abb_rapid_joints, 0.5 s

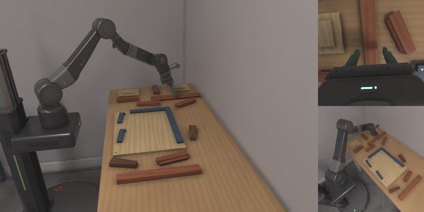R joints -25 57 62 -13 41 31, 745 208 51, 37 1 -93, 3 -100 0, 69. Torso joints 469. Base. Camera 465 -1267 655, 11 90 -43, 99 -14 -3
MoveAbsJ [-24.6,56.9,62.2,-12.7,41.0,31.1], vmax, fine, tool0;
g_MoveTo 69.5;
Set_torso [469.0];
Set_base [0.0,0.0,0.0];

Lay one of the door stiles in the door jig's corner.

MoveAbsJ [-24.4,58.8,61.1,-12.8,40.2,31.1], vmax, fine, tool0;
g_MoveTo 70.0;
Set_base [0.0,0.1,0.0];
